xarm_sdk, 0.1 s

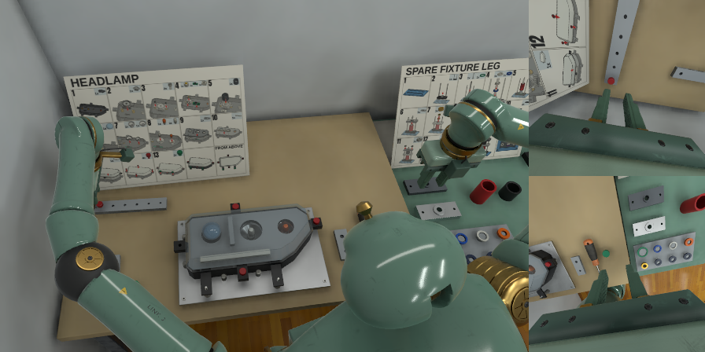R 376 -282 208, 1 -1 -100, -23 -97 0, 32. L 676 425 94, 4 17 -99, -96 27 1, 24. Base. Camera 72 259 902, 52 -24 -82, -37 -93 4
right.set_servo_cartesian([376.3, -281.5, 208.0, 179.8, -0.9, -13.3])
right.set_gripper_position(251)
left.set_servo_cartesian([675.7, 424.8, 93.6, 179.5, 9.8, -105.9])
left.set_gripper_position(189)
base.move(0.0, 0.0, 0.0)

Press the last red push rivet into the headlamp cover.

right.set_servo_cartesian([376.1, -281.5, 208.1, 179.8, -0.9, -13.3])
left.set_servo_cartesian([682.3, 429.7, 77.9, 179.5, 10.7, -105.6])
